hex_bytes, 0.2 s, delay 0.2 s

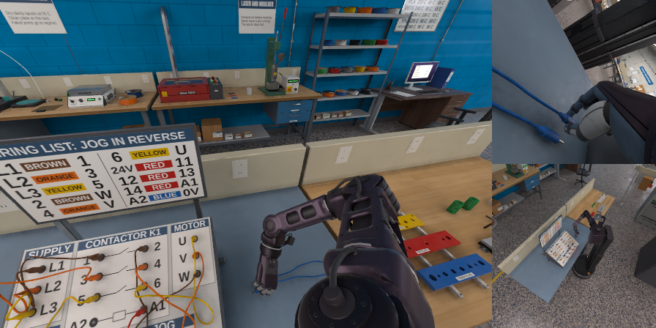R 46 640 242, -37 93 -6, 9 -3 -100, 1, tips 9 30 104, 16 49 106, 5 38 53, -8 35 48, -18 34 43. Base. Head -43 35. Camera 670, 0 58 82, 100 0 0

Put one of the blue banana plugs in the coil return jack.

7647B08348B87DC994FFF800800800800800800800800800800800800800800800800800800800800
